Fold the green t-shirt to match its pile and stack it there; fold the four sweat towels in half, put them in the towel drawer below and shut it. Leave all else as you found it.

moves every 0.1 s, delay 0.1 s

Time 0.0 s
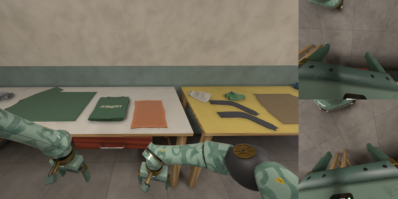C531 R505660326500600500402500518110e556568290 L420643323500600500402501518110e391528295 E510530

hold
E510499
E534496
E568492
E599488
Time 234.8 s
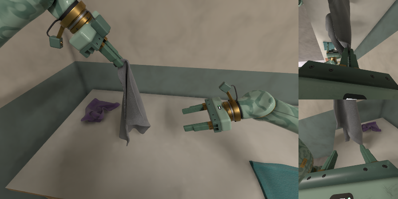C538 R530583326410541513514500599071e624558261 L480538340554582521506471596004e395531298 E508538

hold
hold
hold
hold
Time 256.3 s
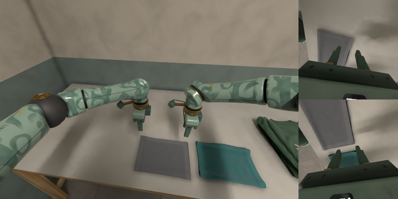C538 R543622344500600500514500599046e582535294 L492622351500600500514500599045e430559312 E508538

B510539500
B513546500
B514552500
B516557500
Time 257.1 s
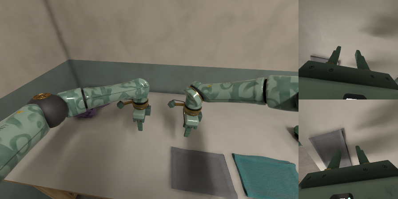C538 R543623344500600500514500599046e583535293 L492622351500600500514500599045e431559311 E508538

B518565500
B517563500
B516560500
B515555500
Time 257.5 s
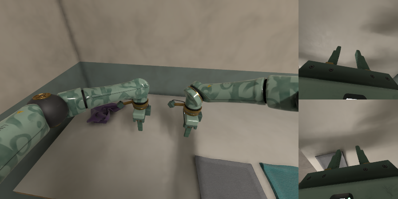C538 R543623344500600500514500599046e587535292 L492623351500600500514500599045e434559310 E508538

B513549500
B511542500
B509534500
B507526501
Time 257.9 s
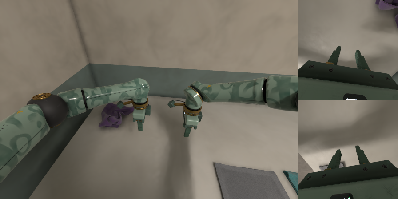C538 R543622344500600500514500599046e586535292 L492623351500600500514500599045e433559310 E508538

B505518501
B503508500
hold
hold
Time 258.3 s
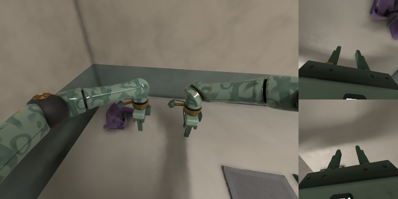C538 R543622344500600500514500599046e584535293 L493623351500600500514500599045e432559311 E508538

hold
hold
hold
hold
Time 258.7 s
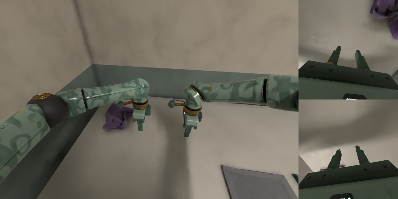C538 R543622344500600500514500599046e584535293 L492622351500600500514500599045e431559311 E508538

hold
hold
hold
E504500
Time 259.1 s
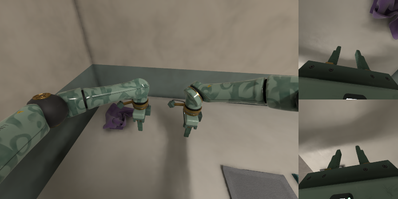C538 R543623344500600500514500599046e583535293 L492622351500600500514500599045e431559311 E508538

E523502
E549505
E567507
E565507
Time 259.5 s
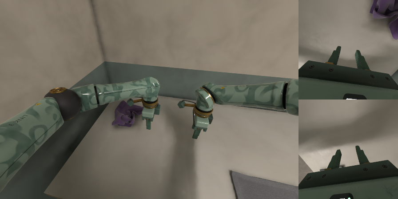C539 R557622338500600500526500597046e591535283 L507622351500600500526500597045e442559319 E515539

E544505
hold
hold
hold
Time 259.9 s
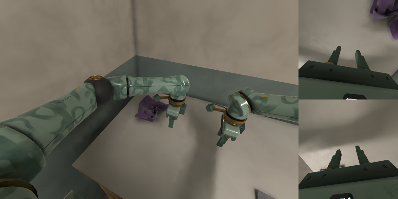C540 R577622326500600500544500590046e599534265 L530622348500600500544500590045e460558329 E526540

hold
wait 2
L491502506501500500496
L481504514
L472507521502500499500
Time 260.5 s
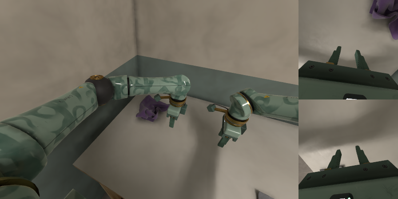C540 R577622325500600500544500590046e600534265 L529622349500600501544499590041e459559329 E526540

L466509525502500498500
L463510527502500498500
L463509528503500499500
L463509528503500499500
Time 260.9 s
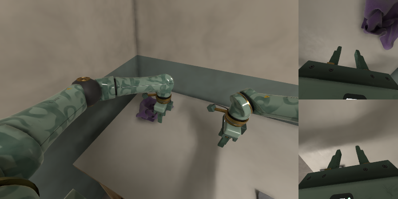C540 R577622325500600500544500590046e600534264 L516626360502600503544496590041e448561330 E526540

L464509527503500499500
L471507521503500499500
L480504514
L490502507
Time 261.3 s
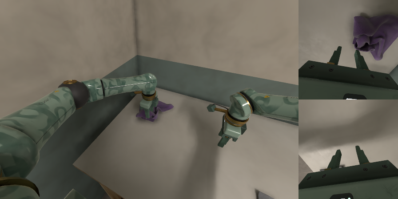C540 R577622325500600500544500590046e600534264 L501630371504600507544492589041e438563329 E526540

hold
hold
hold
L499499500
L498499500 B500498500
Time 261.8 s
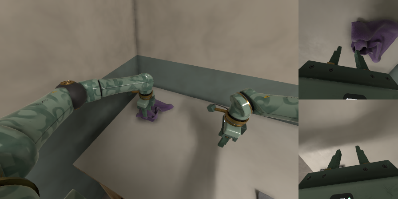C540 R577622325500600500544500590046e600534264 L499631373504600508544491589041e437563329 E526540

L496499501 B500496500
L495500501 B501494500
L493500502 B501492500
L491499503 B501490500
